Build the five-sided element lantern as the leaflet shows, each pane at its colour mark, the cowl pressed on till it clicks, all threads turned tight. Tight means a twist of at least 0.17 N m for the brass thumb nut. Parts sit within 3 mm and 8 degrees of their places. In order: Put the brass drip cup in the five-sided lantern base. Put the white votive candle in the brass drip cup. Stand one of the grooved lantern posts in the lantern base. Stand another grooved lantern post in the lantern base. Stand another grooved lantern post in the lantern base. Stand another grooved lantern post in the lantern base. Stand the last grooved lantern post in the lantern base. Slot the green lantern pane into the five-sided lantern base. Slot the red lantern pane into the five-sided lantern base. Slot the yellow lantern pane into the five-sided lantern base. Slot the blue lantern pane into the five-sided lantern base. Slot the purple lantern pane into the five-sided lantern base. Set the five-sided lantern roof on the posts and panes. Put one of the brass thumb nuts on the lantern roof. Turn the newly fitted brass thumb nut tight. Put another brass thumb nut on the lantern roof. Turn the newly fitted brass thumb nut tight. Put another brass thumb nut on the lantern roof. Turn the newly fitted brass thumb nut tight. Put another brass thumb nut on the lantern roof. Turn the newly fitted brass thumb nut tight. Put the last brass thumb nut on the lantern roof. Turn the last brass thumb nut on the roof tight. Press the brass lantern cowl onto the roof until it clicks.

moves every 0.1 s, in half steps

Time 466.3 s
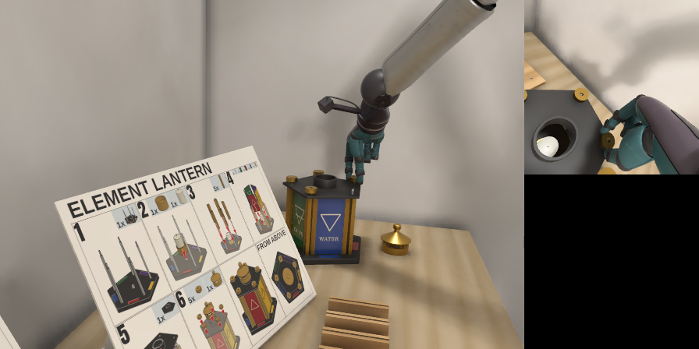C515 R555572516500600500502500600008t506528625i525556627m507545571r490542564l479541557e600460439

Rt511507498i494492496
Rt510508498i494492497
Rt509509498
Ri497490497
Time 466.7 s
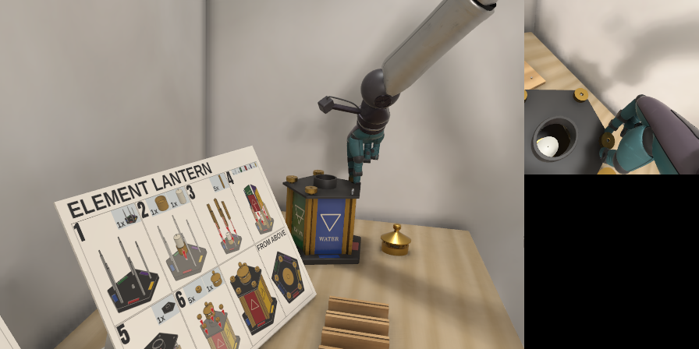C515 R555572516500600500502500600012t514525625i517559627m507545571r490542564l479541557e600460439

Rt503498500i498501500
Rt501495500i499504500
Ri501504500
Rt495497500i505502500
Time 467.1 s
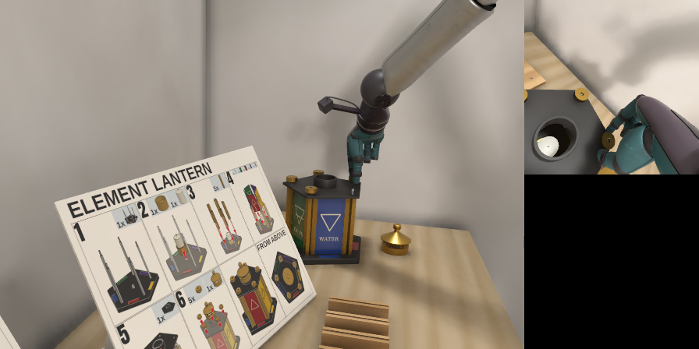C515 R555572516500600500502500600018t515521625i516563627m507545571r490542564l479541557e600460439

Rt489501500i510499500
Rt486506500i513495500
Rt488507499i510493499
Rt496508499i504492499
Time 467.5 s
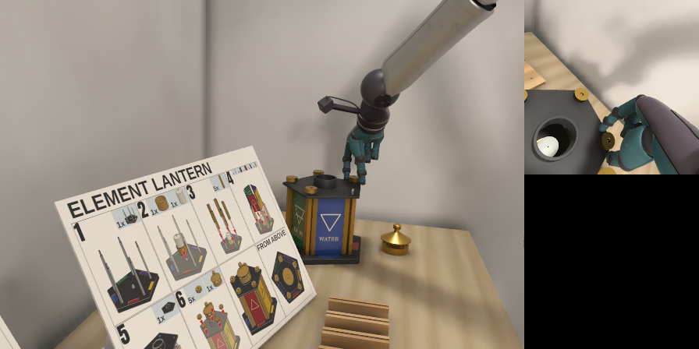C515 R555572516500600500502500600010t499526624i530558627m507545571r490542564l479541557e600460440

Rt504509499i497490498
Rt508510500i494489498
Rt509506500
Ri495493498
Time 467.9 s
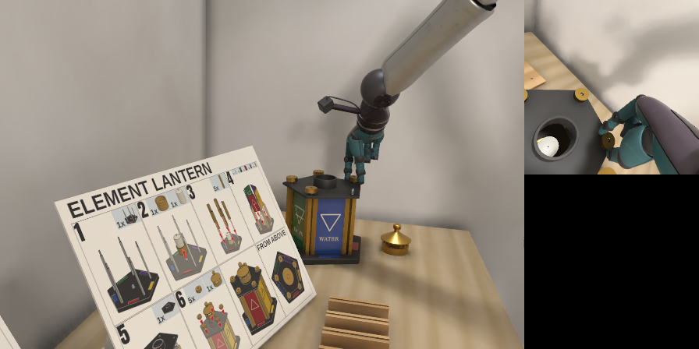C515 R555572516500600500502500600004t503530624i529553627m507545571r490542564l479541557e600460440

Rt509505499i495493497
Rt509505499i494493497
Rt510506499i493493497
Rt511507499i493493497
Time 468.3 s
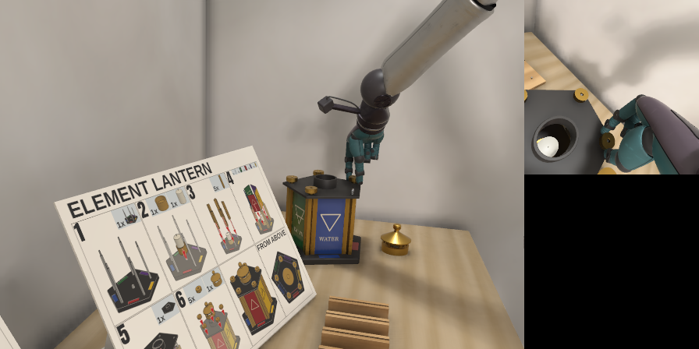C515 R555572516500600500502500600009t507527625i523557627m507545571r490542564l479541557e600460440

Rt511508498i494492496
Rt509509497i495491496
Rt508510498i497490497
Rt503499500i497500500
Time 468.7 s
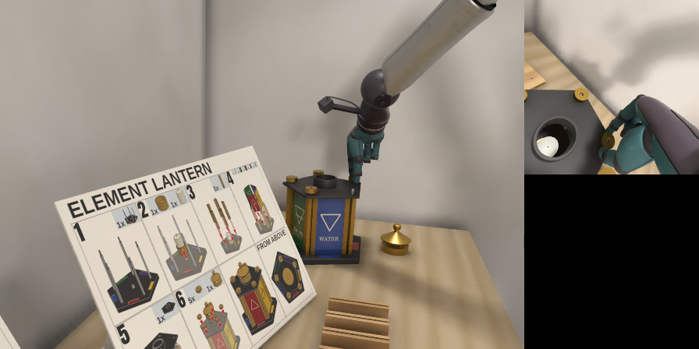C515 R555572516500600500502500600012t515525625i516560627m507545571r490542564l479541557e600460439

Rt501496500i499503500
Rt501495500i500504500
Rt498497500i503503500
Rt492500500i509500500
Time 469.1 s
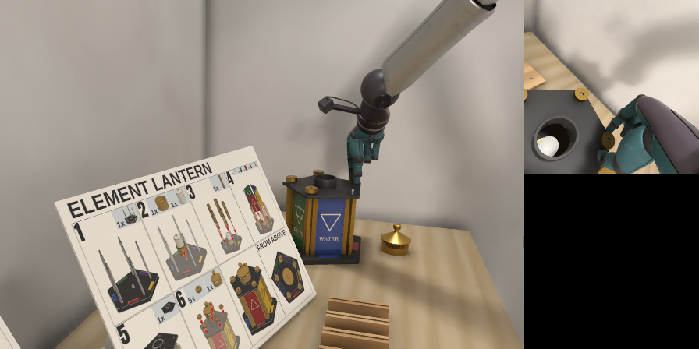C515 R555572516500600500502500600018t514520625i518563627m507545571r490542564l479541557e600460440

Rt487504500i513496500
Rt486507500i512493500
Rt493508500i506490499
Rt500509499i498486497
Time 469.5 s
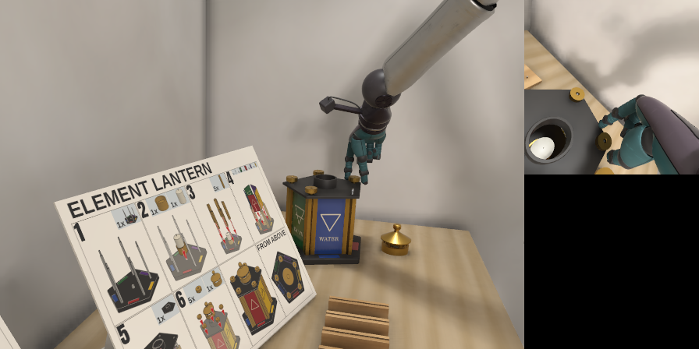C515 R556573517500600500504500600011t500528625i533564628m507545571r490542564l479541557e600460440

Rt507510499i493483496
Rt508509499i491481495
Rt508504500i492483496
hold
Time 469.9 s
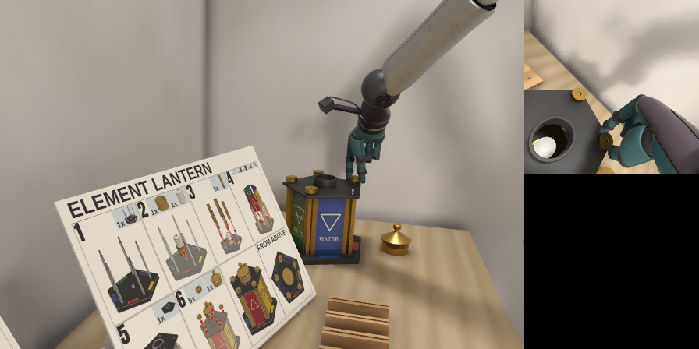C515 R556572516500600500503500600001t502534624i528555627m507545571r490542564l479541557e600460440

Rt510501500i495492497
Rt511501500i494493497
Rt512502499i494493496
Rt513503499i494493496
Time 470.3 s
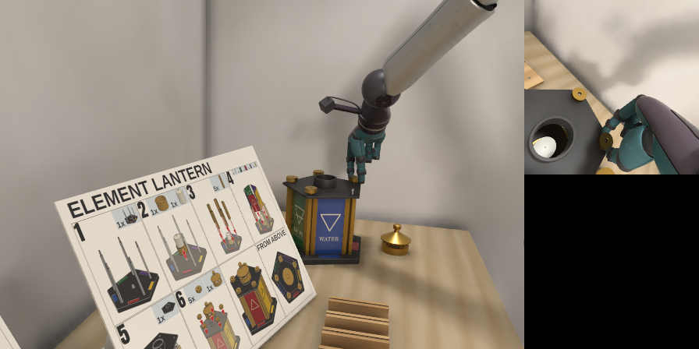C515 R556572516500600500503500600006t505530623i522557627m507545571r490542564l479541557e600460440

Rt513505499i495492497
Rt512506499i496491497
Rt511507498
Rt507505499i499493498
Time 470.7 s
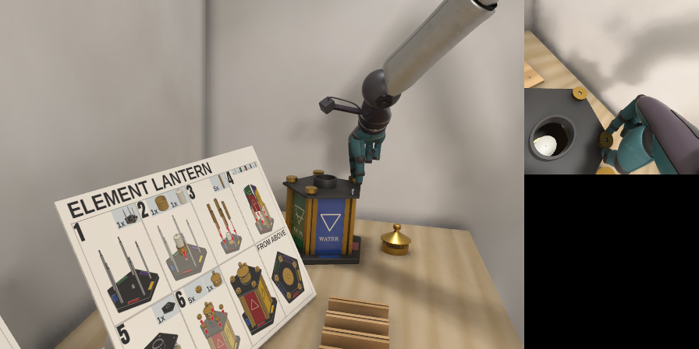C515 R556573516500600500503500600010t511526624i516559627m507545571r490542564l479541557e600460439

Rt505498500i500500499
Rt505494501i500505500
Rt504494500
hold
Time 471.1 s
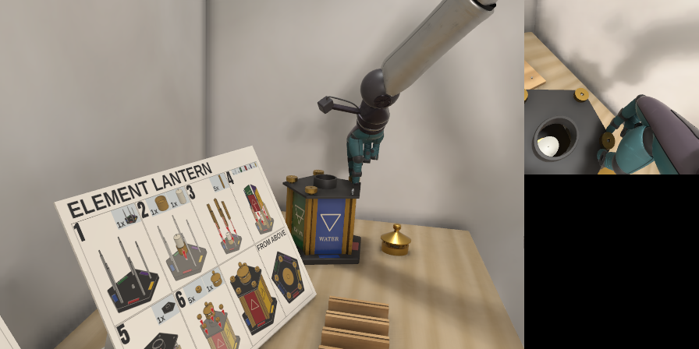C515 R555572516500600500502500600018t516521624i516563627m507545571r490542564l479541557e600460439

hold
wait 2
Rt500502500i500502499m500499501r500499501l500499501
Rt499505501i499505500m499500502l500498502
Ri499505500r500499501
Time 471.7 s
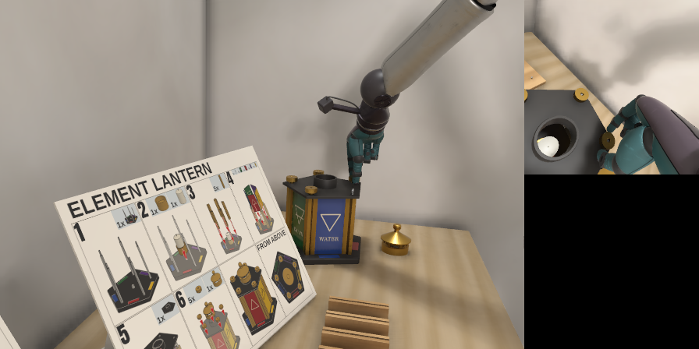C515 R555572516500600500502500600018t515522624i516566626m506544572r490541564l479540559e600460440

Rt499505500i500493499m500499502r500499502
Rt500506500
Rt500501500r500500501
Rt500503499i500498499
Rt501507498i501494498m500500499r500500499l500500499
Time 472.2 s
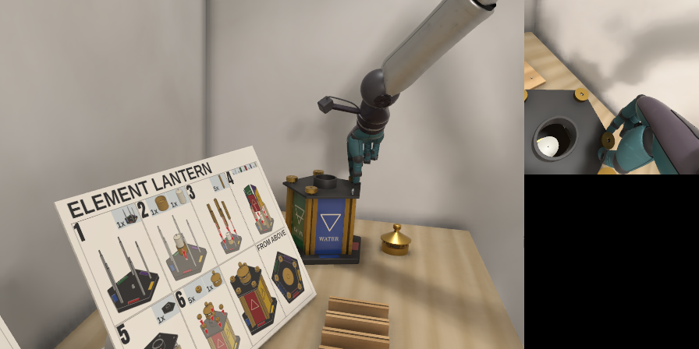C515 R555572516500600500502500600013t515524625i515561625m506543574r490540566l479539559e600460440

Rt501511497i501491497m500500497r500500497l501500497
Rt501511498
Rm500500497r500500497l501501497
Rm500500497r500500497l501500497
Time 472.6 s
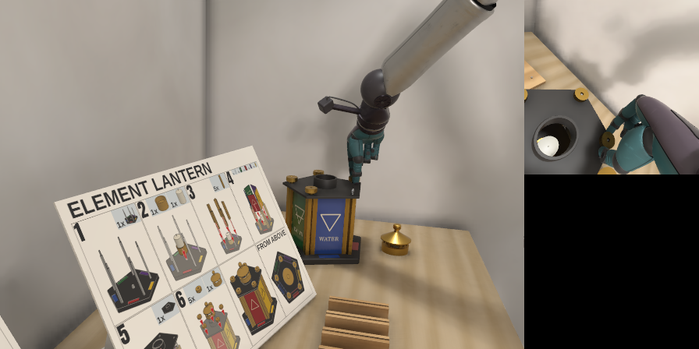C515 R555572516500600500502500600012t515525624i515561625m507544571r490540562l479539556e600460440

Rm500500497r500500497l500500498
Rm500500497r500500497l500500498
hold
Rm500500497r500501497l500501498
hold
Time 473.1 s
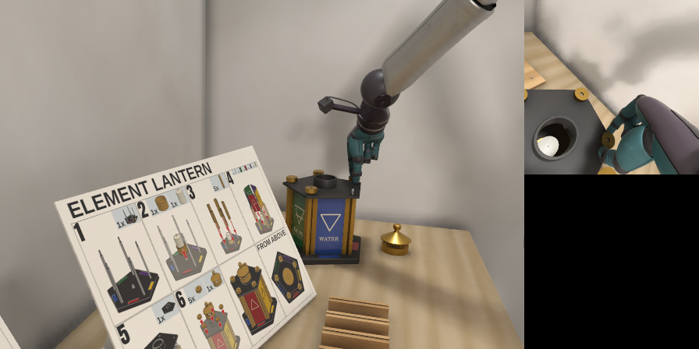C515 R555572516500600500502500600012t515525624i515561625m507544567r491540559l479540553e600460439

Rm500500497l500501498
Rm500500497r499501499l500501499
hold
Rm500501499r499501499l500501499
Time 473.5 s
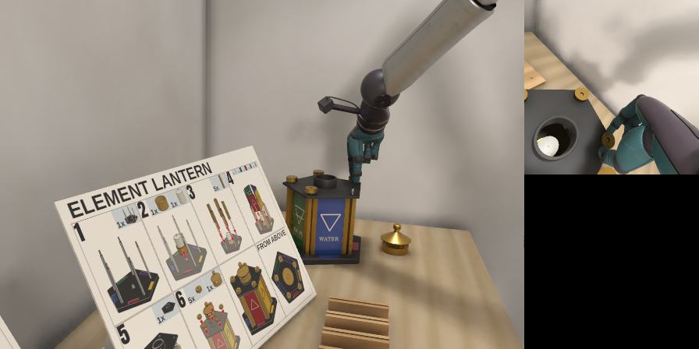C515 R555572516500600500502500600012t515525624i515561625m507544563r490542556l478542551e600460440

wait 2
Rt501505499i501495499m500499501r500500501l500499501
Rt500496500i500504500m500499502r500499502l500499502
Rt498495500i501505500m500499503r500499503l501499502
Rt493497500i506503500m500500503l501500502
Rt488502500i512498500r500500502l501500502
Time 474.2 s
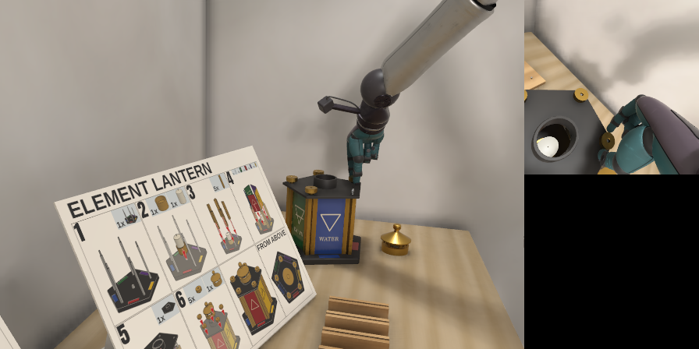C515 R555572516500600500502500600018t512521625i518565625m507543566r490541559l478541553e600460440

Rt486507500i514494500m500500502r500500502
Rt490508500i509493500
Rt498508500i502492499r500500501l500500501
Rt505510500i496490498m500500501r500500501
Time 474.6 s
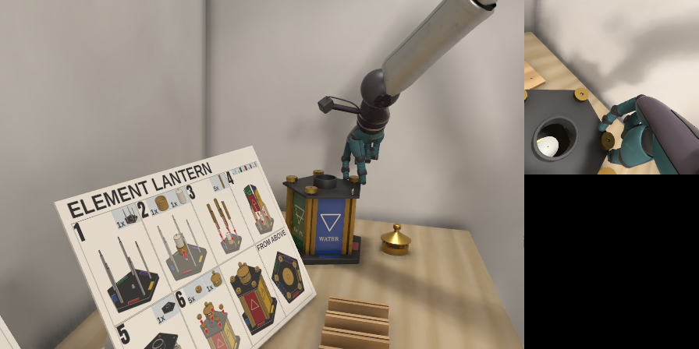C515 R555572516500600500502500600008t499528625i531558625m507543568r490541561l479541555e600460440

Rt508510499i493490497r500500501
Rt509506500m500500501
Ri495494498r500500501l501500501
Rt509505499i496494497m500500501
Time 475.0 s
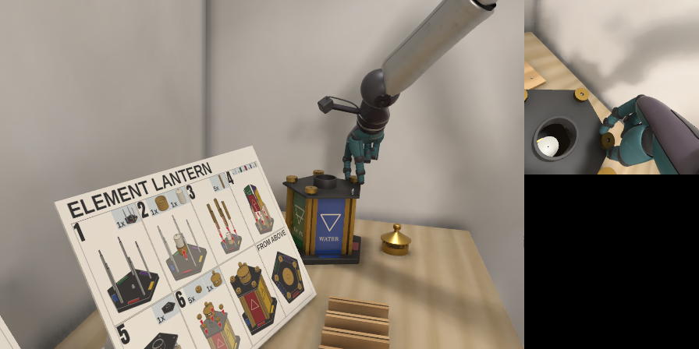C515 R555572516500600500502500600003t502531625i527555625m507543569r490541562l478541555e600460440

Rt510505499i495495497
Rt510506498i494495497
Rt511506498i494494497
Rt511507498i494493497
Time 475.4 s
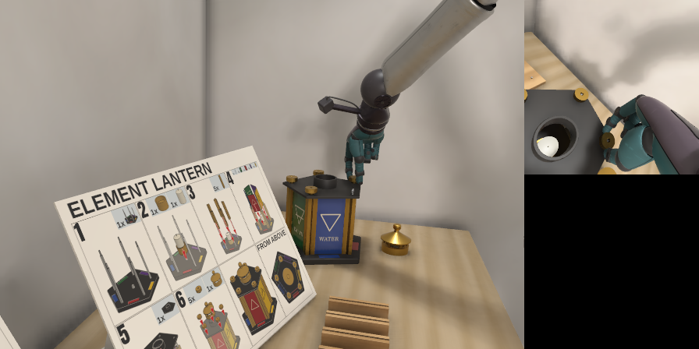C515 R555573516500600500502500600008t507527625i522558625m507543570r490541563l479541556e600460440

Rt510509498i495493497
Rt509510498
Rt504500500i498502500
Rt502497500i499505500
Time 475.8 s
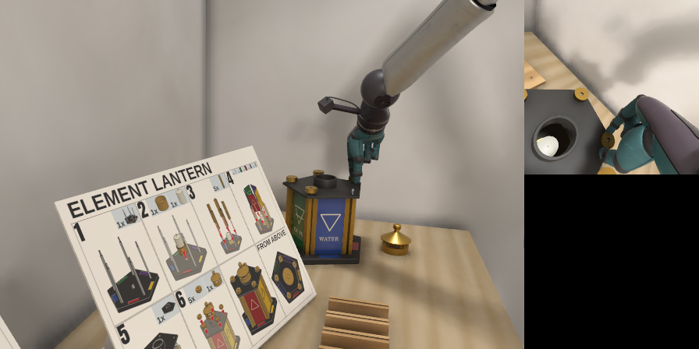C515 R555573516500600500502500600012t514525625i516560625m507543570r490541563l479541556e600460440

Rt501496500i500505500
Rt497497500i504503500
Rt490500500i509499500
Rt486505500i513495500
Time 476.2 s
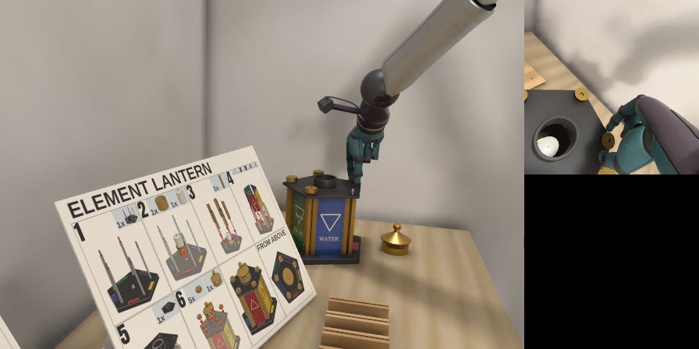C515 R555572516500600500502500600018t510521625i520565625m507543570r490541563l479541556e600460440

Rt487508499i511493500
Rt494508500i505493500
Rt502509500i498491499
Rt508510499i494490497
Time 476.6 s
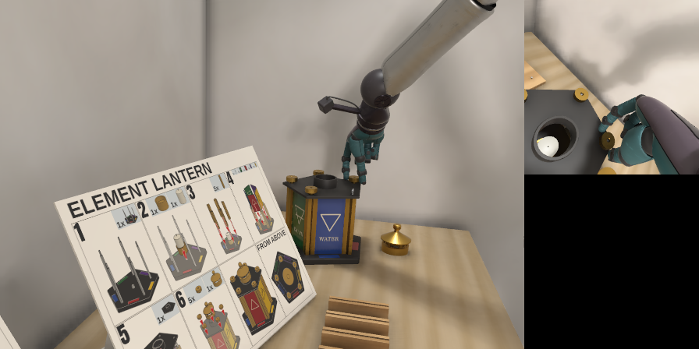C515 R555572516500600500502500600004t499530625i530555625m507543570r490541563l479541556e600460440

Rt510507500
Rt509505500i496494498
Ri496494498
Rt509505499i495494497r500500501
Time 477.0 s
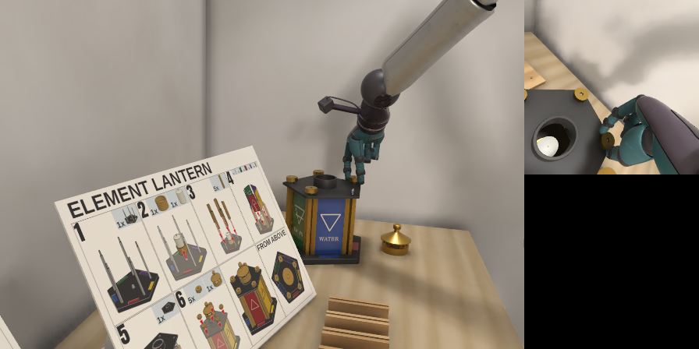C515 R555572516500600500502500600003t503531625i528555625m507543570r490541563l479541556e600460440

Rt510505499i494495497
Rt511506498i493495497
Rt512507498i494494497
Rt511508498i495493497
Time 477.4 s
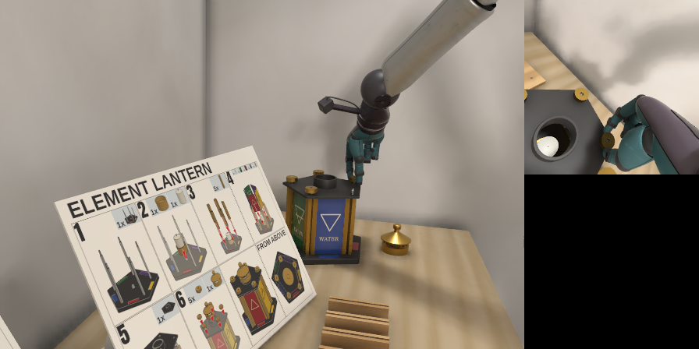C515 R555573516500600500502500600009t508527625i521559625m507543570r490541563l479541556e600460440

Rt509509498i496492497
Rt505500500i497501500
Rt503498499i499503500
Rt502496500i500505500
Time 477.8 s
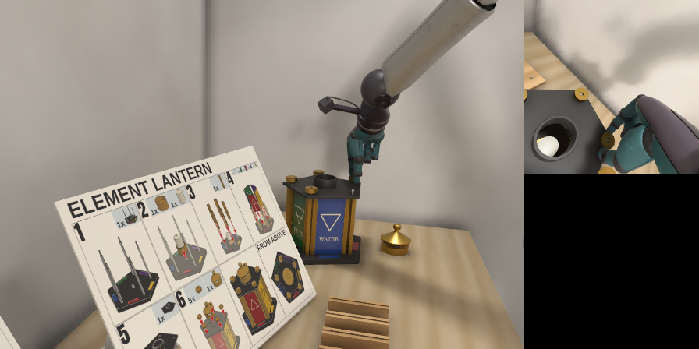C515 R555572516500600500502500600013t514524625i516561625m507543570r490541563l479541556e600460440

Rt499497500i502504500
Rt493499500i507502500
Rt487503500i512497500
Rt486507500i513493500
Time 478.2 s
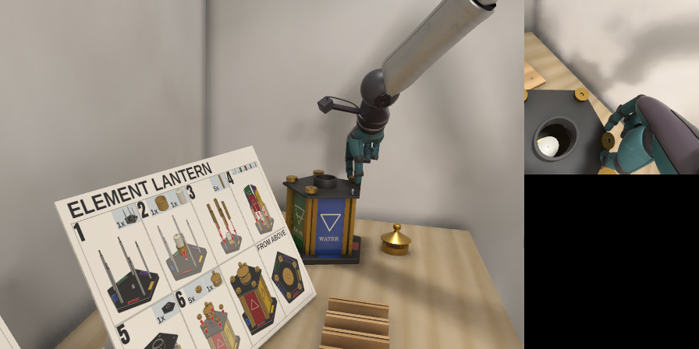C515 R555572516500600500502500600017t510522625i521565625m507543570r490541563l479541556e600460440

Rt491508500i508493500
Rt499509500i501492499
Rt506510500i495490498
R502500500t508510499i493490497
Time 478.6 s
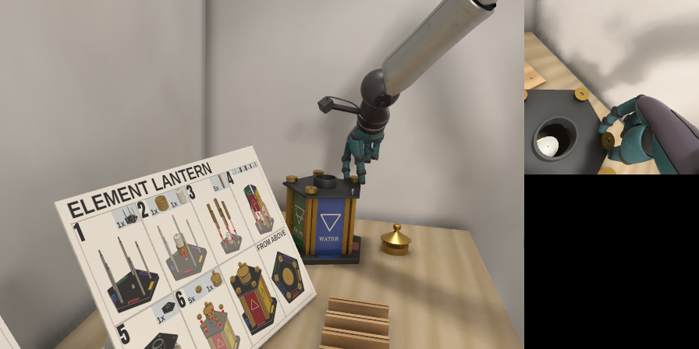C515 R555572516500600500502500600002t501532625i529554625m507543570r490541563l479541556e600460440

Rt509505500i495493498
Rt509505499i495494497
Rt509505499i495495497
Rt510505499i495495497
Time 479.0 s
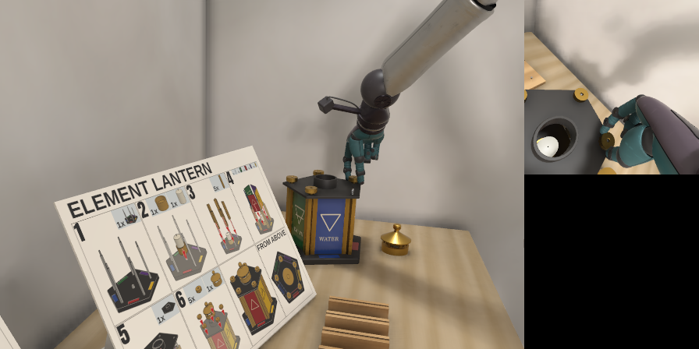C515 R555573516500600500502500600004t503530625i526555625m507543570r490541563l479541556e600460440

Rt510506498i494495497
Rt511507498i494494497
Rt511508498i495493497
Rt510509498i496493497
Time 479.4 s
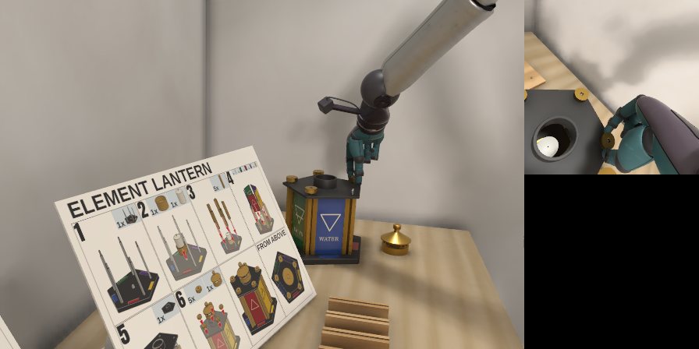C515 R555573516500600500502500600010t509526625i519559625m507543570r490541563l479541556e600460440

hold
Rt504499500i497503500
Rt503496500i499505500
Rt502496500i500505500
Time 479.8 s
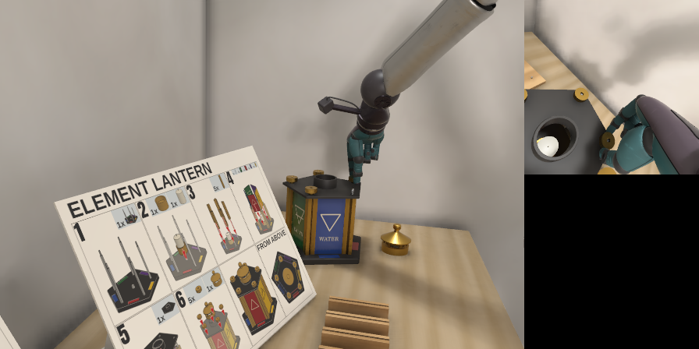C515 R555573516500600500502500600014t514523625i516562625m507543570r490541563l479541556e600460440

Rt496498500i505503500
Rt489502500i510499501
Rt486506500i514494500
Rt488507500i510493500
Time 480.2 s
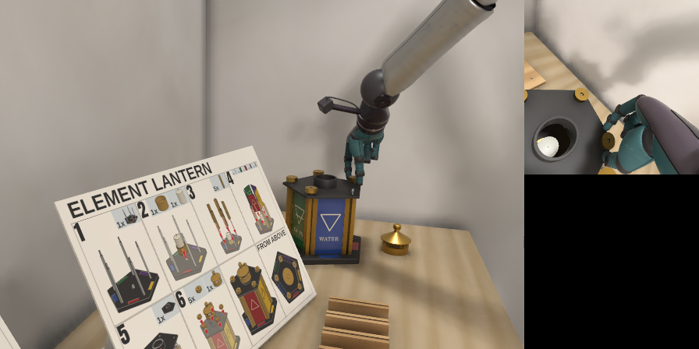C515 R555573516500600500502500600014t504524625i527563626m507543570r490541563l479541556e600460440

Rt496508500i504492499
Rt504509499i497491498
Rt509510499i494490497
Rt509506500
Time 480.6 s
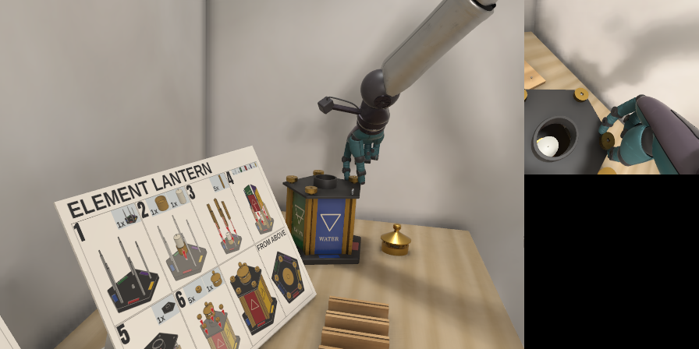C515 R555573516500600500502500600002t501532625i529554624m507543570r490541563l479541556e600460440

Ri495494498
Rt509505500
Rt509506499i494495498
Rt511505498i494495497
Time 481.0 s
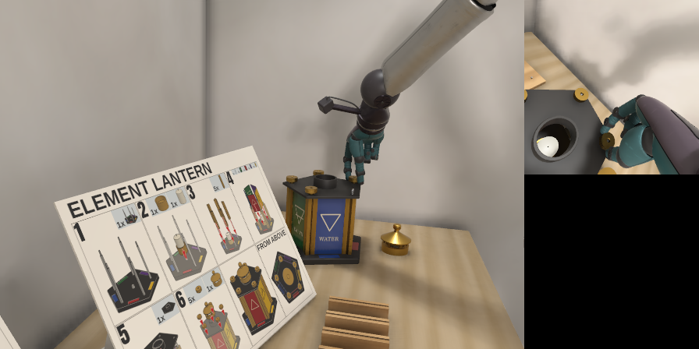C515 R555573516500600500502500600005t503529625i525556625m507543570r490541563l479541556e600460440

Rt512506498i494495497
Rt512507498i494494497
Rt511509498i495493497
Rt510509498
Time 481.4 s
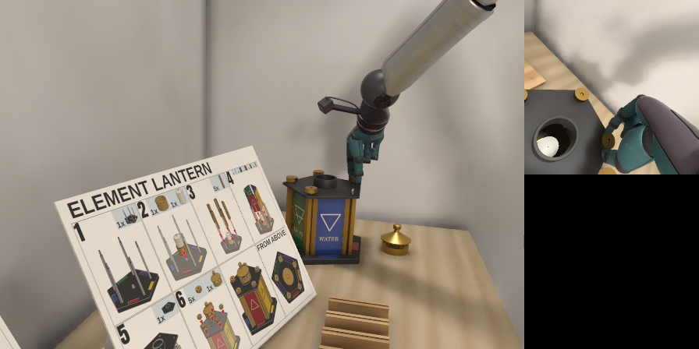C515 R555573516500600500502500600010t510526625i518559625m507543570r490541563l479541556e600460440

Rt507509498i499492497
Rt505504499i499497499
Rt504498500i499504500
Rt504495500i499506500
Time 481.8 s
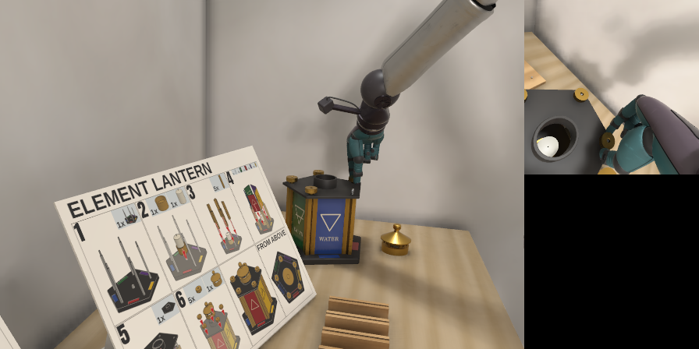C515 R555573516500600500502500600014t513524624i516562625m507543570r490541563l479541556e600460440

hold
Rt501498500
hold
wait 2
Rt500502500i500503500m500500502r500500502l500499502
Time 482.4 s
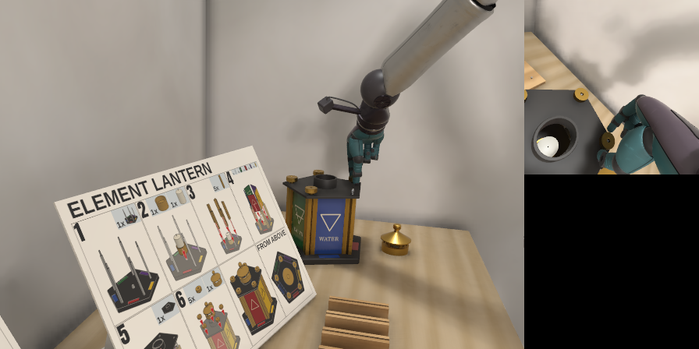C515 R555573516500600500502500600019t515521624i516565625m507543570r490541563l479541556e600460440

Rt500504500i499504500m499500502l500498503
Rt500503500m499500502r500500502l500499503
R501500496m500500502
R501500492m500500502
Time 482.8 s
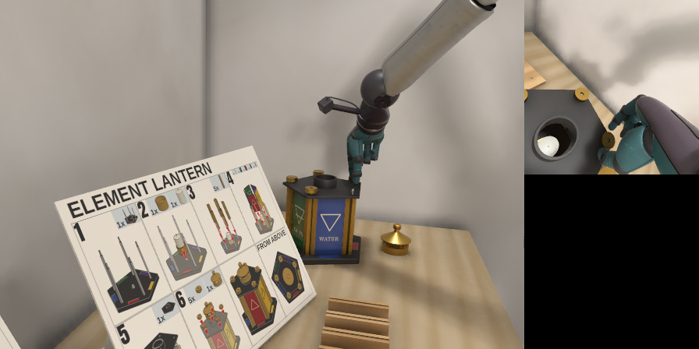C515 R555573516500600500502500600018t515523625i515569625m506543572r490540566l479539559e600460440

R501500492t500501500m500500502
hold
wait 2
Rt500505500i500496500
R502498498
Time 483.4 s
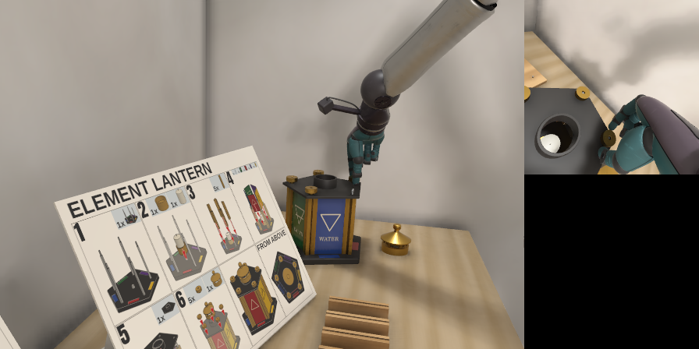C515 R555573515500600500502500600017t515525624i515570625m506543574r490541566l479539560e600460439

Rt500505500i500496500
R502498500t500505500i500496500
Rt500503499i500497499
R502498500t502519493i503482494m500500498r500500498l500500498
Rt504533485i506469486m500500497r500500497
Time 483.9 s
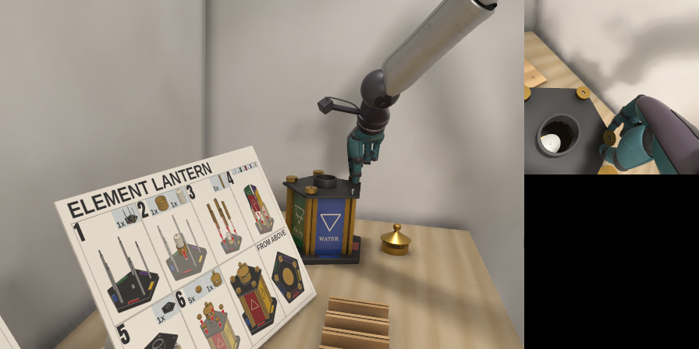C515 R555573514500600500502500600009t515530624i515565625m506543574r490541565l479539559e600460439

Rt505539480i507464481m500500497r500500497l501500497
Rt505538481m500500497r500500497
Rt505538481i507464481m500500497r500500497l501501498
Rm500500497r500500497l501501498
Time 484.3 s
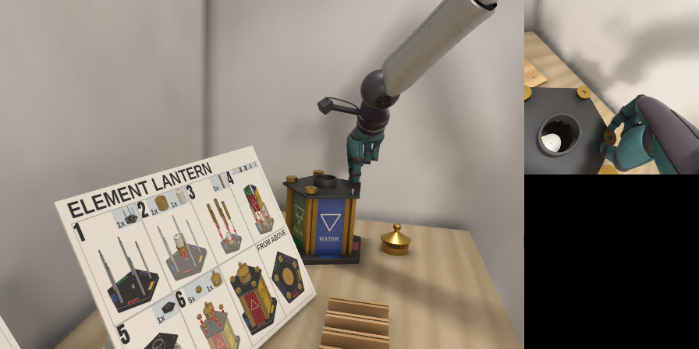C515 R555573514500600500502500600007t515531624i516564625m506543569r490540562l479540556e600460439

Rt504537482i506465482m500500497r500500497l500500498
Rt503530488i504472488m500500497l500500498
Rt504529488m500500497r500501497l500500498
Rt505533485i504469485m500500497l500501498
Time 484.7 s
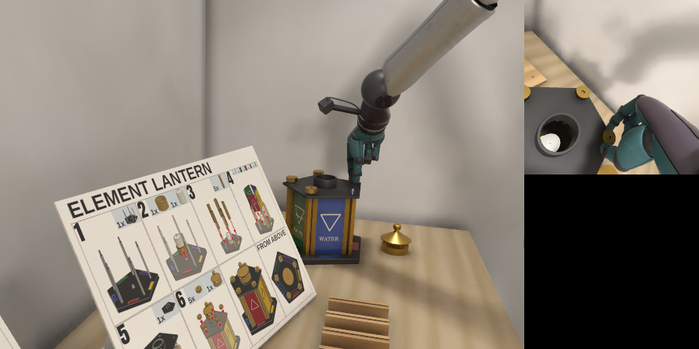C515 R555573514500600500503500600007t515531624i519564625m507544566r490541558l479540553e600460439

R500498500500512500500t506537482i503465482m500501498l500501498
R500498500500528500500t506539481i504464481m500501498r500501499
R500498500500542500500m500501499l500501499
R502498500498546500500r499501499
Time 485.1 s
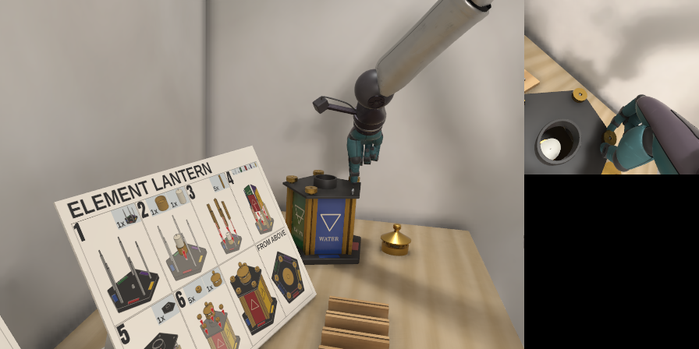C515 R554573514500600500512500599007t515531624i516564625m507544563r490542557l478541551e597461439

R504498499498548500500
R504498499500548500500
R504498499500536498500
Rt509538481r500501500
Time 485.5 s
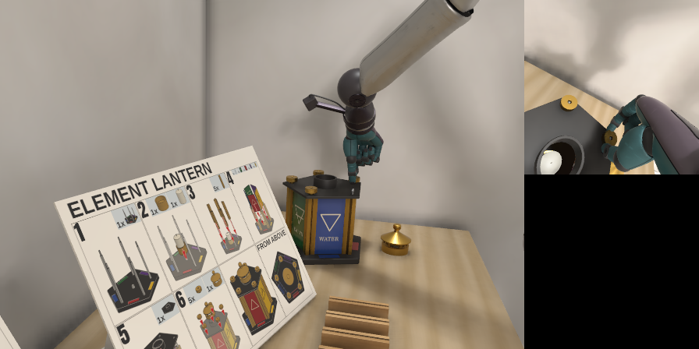C515 R554573515500600500541500591007t512532624i516563625m507545563r490542556l478542551e592464439

hold
Rt511538481
R507498497500502500500
hold
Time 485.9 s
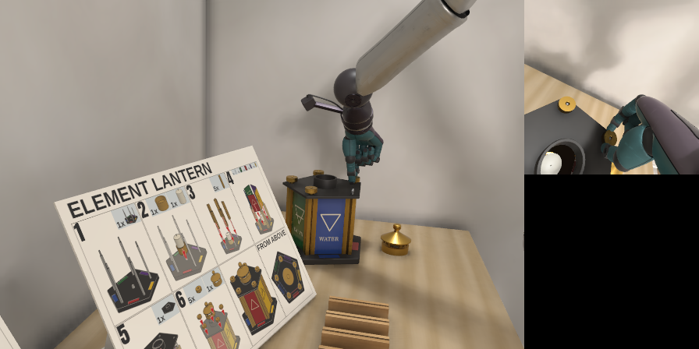C515 R554573515500600500544500590007t514531624i516563625m507545563r490543556l478542551e591464439

hold
R504498499500516500500
R506498499500532500500
R506498499500544500500
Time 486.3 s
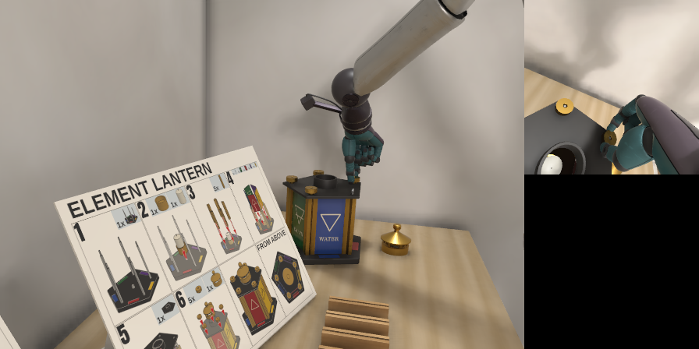C515 R554573515500600500551500586007t515531624i516563625m507545563r490543556l478542551e590465439

R507498497498548500500
R507498497498550500500
R507498497498548500500
R505498497500534500500
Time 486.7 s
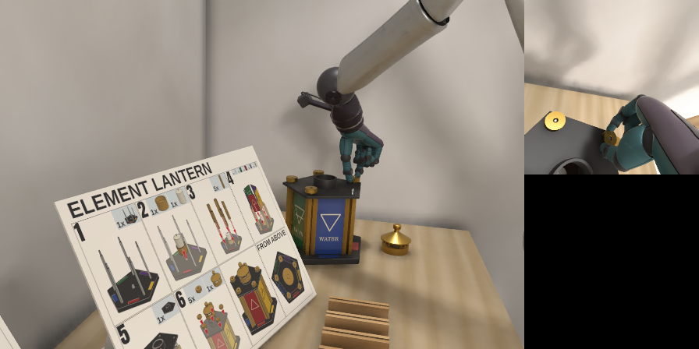C515 R554573515500600500570500571007t515531624i517563625m507545563r490543556l478542551e585468441

Rt510539480i506465482
hold
hold
R502498498500500500500
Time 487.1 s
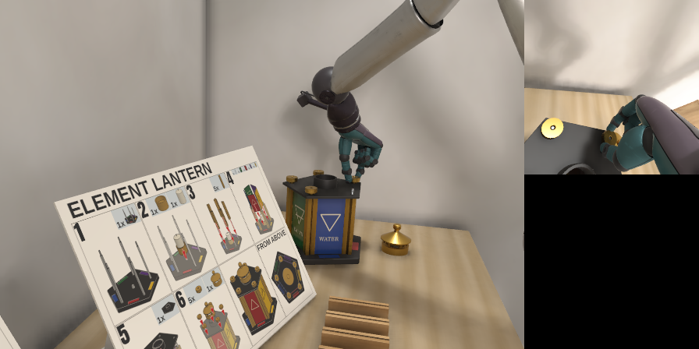C515 R554573515499600500578500563007t515531624i517563625m507545563r490543556l478542551e583469441

hold
hold
hold
R502498498
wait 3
R502498498t509537482i506467484
Rt504519494i502483494
Rt500499500i501500500
Rt500498500i501502500
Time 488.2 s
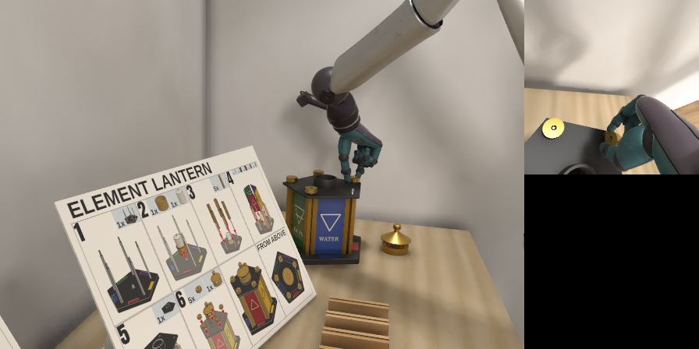C515 R554573515500600500577500563009t516531624i516564625m507545563r490543556l478542551e583470441

Rt500496500i500504500
Rt500493500i499505500m500499503r500499502l500499502
Ri499506500m500499507r500497504l500499503
Rt500497500i499502500m500498507r500497505l501498506
